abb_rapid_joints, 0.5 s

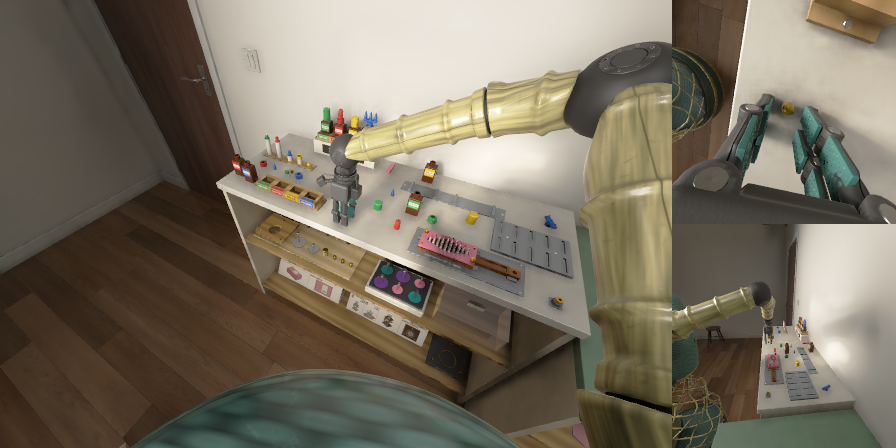R joints 113 12 56 95 -68 -61 0, 731 89 20, 1 0 -100, 94 -34 1, 34. Torso joints 591. Base. Head 10 45. Camera 131 13 591, 69 12 -71, 17 -99 0
MoveAbsJ [113.0,12.2,55.8,95.2,-67.6,-60.9,0.3], vmax, fine, tool0;
g_MoveTo 33.9;
Set_torso [590.9];
Set_base [0.0,0.0,0.0];
Set_head [9.6,45.3];

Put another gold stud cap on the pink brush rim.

MoveAbsJ [112.9,12.2,55.8,95.2,-67.6,-60.8,0.3], vmax, fine, tool0;
g_MoveTo 0.0;
Set_base [-0.1,0.0,0.0];
